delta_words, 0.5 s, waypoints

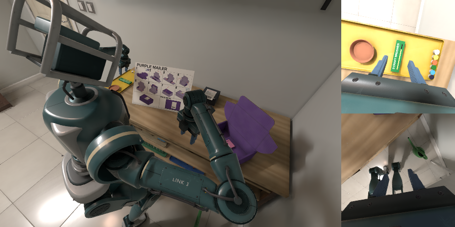R 87 534 394, 0 100 0, 58 1 -81, 52. L -382 673 1158, -25 96 15, 54 1 84, 55. Base. Camera 776, 2 71 71, 100 -3 0

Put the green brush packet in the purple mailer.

R right 0 L right 3 down 82 away 1 tipaway 0 B500500500
